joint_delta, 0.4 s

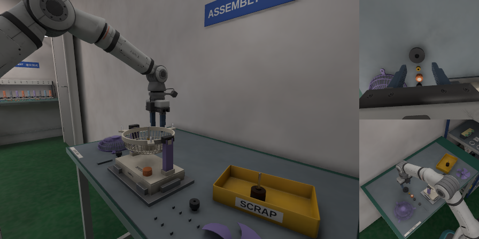R joints 11 39 78 0 64 4, 673 -116 92, -1 0 -100, -26 -97 1, 57. Torso joints 372. Base. Camera 98 -593 275, 83 53 -19, 54 -84 1

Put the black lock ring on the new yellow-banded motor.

R496533512502451503500 B500500500
